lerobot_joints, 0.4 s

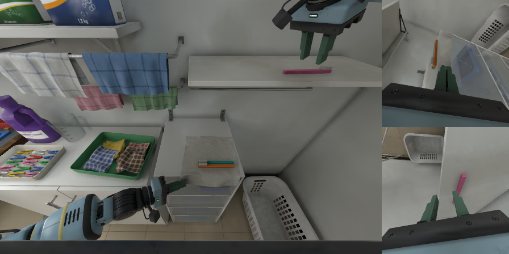R joints 151 33 -111 79 95 -112 105, 527 -324 1307, 16 -46 -87, 94 33 0, 34. L joints 40 48 -67 119 34 -6 102, 371 33 882, 42 -88 -23, -22 15 -97, 2. Torso joints 473. Base. Head 0 43. Camera 151 0 1399, 73 0 -68, 0 -100 0
{"right_j1.pos": 151.1, "right_j2.pos": 33.1, "right_j3.pos": -110.6, "right_j4.pos": 78.6, "right_j5.pos": 94.9, "right_j6.pos": -111.8, "right_j7.pos": 104.7, "right_grip.pos": 31, "left_j1.pos": 39.7, "left_j2.pos": 48.2, "left_j3.pos": -67.2, "left_j4.pos": 119.0, "left_j5.pos": 34.3, "left_j6.pos": -5.7, "left_j7.pos": 101.8, "left_grip.pos": 2, "t1.pos": 473.0, "forward.pos": 0.0, "left.pos": 0.0, "turn_left.pos": 0.0, "pan.pos": 0.0, "tilt.pos": 42.9}

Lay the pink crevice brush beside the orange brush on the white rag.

{"right_j1.pos": 148.8, "right_j2.pos": 24.6, "right_j3.pos": -117.3, "right_j4.pos": 62.6, "right_j5.pos": 96.0, "right_j6.pos": -111.7, "right_j7.pos": 107.5, "right_grip.pos": 31, "left_j1.pos": 39.7, "left_j2.pos": 48.2, "left_j3.pos": -67.1, "left_j4.pos": 119.3, "left_j5.pos": 34.3, "left_j6.pos": -5.9, "left_j7.pos": 101.9, "left_grip.pos": 0, "t1.pos": 471.9, "forward.pos": -0.1, "left.pos": 0.1, "turn_left.pos": 0.0, "pan.pos": -0.1, "tilt.pos": 42.9}
